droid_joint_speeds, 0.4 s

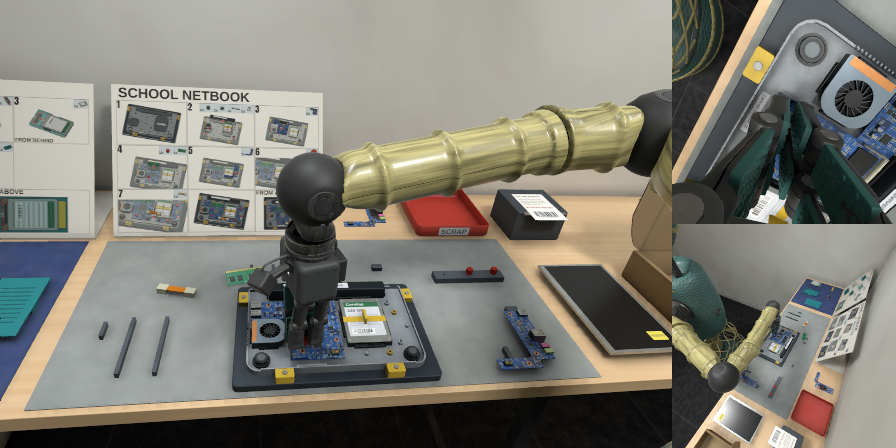R joints 99 31 81 119 -86 -82 -5, 588 19 59, 0 0 -100, 100 4 0, 5. Torso joints 545. Camera 135 186 540, 78 -35 -52, -36 -93 8

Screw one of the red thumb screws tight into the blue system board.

[-0.01, 0.00, -0.03, 0.00, -0.03, 0.03, 0.00, 1.00, 0.000]
